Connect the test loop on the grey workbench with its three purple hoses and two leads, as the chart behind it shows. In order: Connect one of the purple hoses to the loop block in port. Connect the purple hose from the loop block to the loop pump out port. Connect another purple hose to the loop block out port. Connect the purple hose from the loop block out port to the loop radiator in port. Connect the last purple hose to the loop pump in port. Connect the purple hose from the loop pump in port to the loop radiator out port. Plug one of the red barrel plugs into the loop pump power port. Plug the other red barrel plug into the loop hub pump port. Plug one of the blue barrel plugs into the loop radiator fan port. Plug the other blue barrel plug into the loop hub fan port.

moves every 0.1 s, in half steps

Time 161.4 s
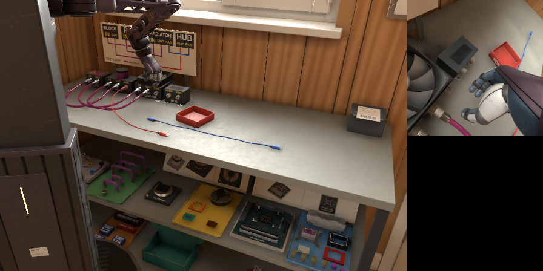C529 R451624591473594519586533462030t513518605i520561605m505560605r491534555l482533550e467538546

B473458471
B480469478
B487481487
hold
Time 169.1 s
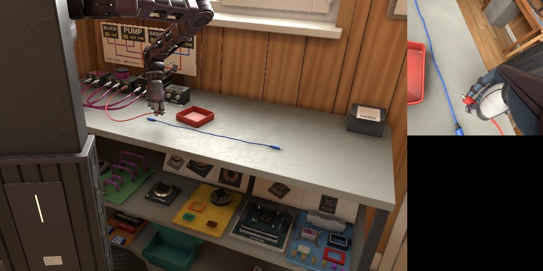C529 R461635542496598520518521404007t510528604i519547605m500547605r492536547l482535542e494543526

R490498541510462502500
R492498540510460502500
R490500541508460503500
R490502541506462503500m504485492
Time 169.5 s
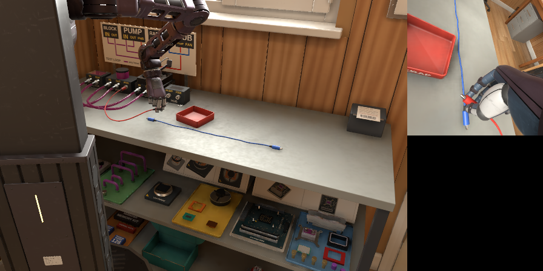C529 R459635551488596524543527414007t510528604i519547605m500548605r492536547l482535542e491542530

R491502543505460502500e478496523
R491502543505460502500
R491502543505460502500
R490502541504460503500t503530486m500485492
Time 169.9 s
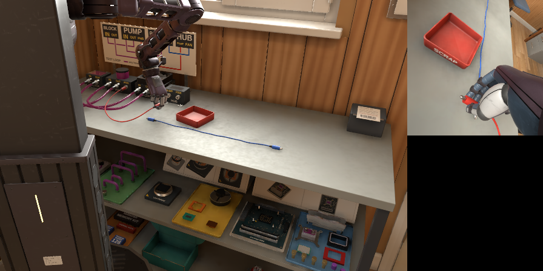C529 R457636560480595523565530430007t509528604i519546605m504549606r492536547l482535542e487542534

R491502543504460503500
R491504543504460503500
R493506547504460503500t508529487m496486493
R495506552502462504500t512528488m495485492
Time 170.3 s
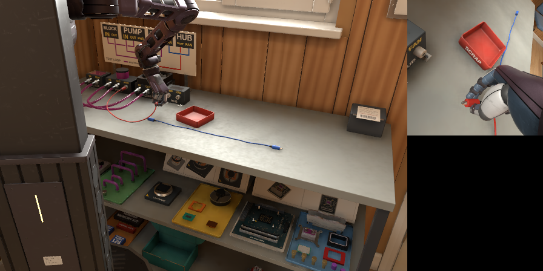C529 R456637569472594517581533451004t503531603i519544604m509550606r492536547l482535542e483543537

R504508559501470502500t514527488i498490495m495483491
R513512563503480501500
R518514556503490501500t513529487m501482490
R519510544
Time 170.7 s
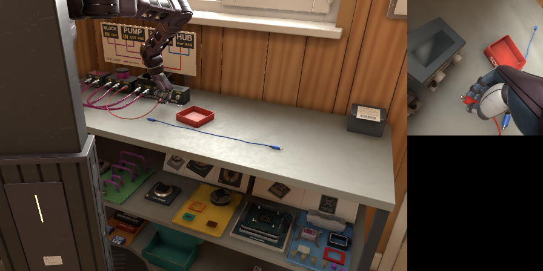C529 R458639581469594514586534462007t510529604i520547605m505549606r492536547l482535542e478545540

R512506528i497486493
R504502512t508530486i497485493m500485492
hold
hold
